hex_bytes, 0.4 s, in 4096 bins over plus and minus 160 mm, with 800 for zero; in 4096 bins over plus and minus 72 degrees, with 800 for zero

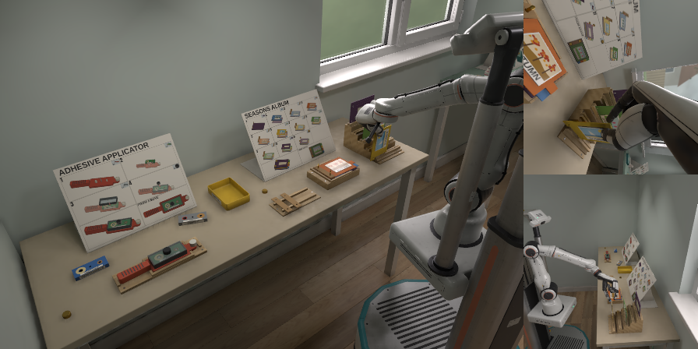R 453 768 1487, 49 75 44, -58 -10 81, 5, tips 21 48 177, 22 85 178, 9 63 101, -14 57 89, -31 56 79. Base. Camera 924, -2 54 84, 100 4 0

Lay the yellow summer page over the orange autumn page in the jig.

74F80385681895A806F808008008008008008008017EA8238027FD83680180882A800800800
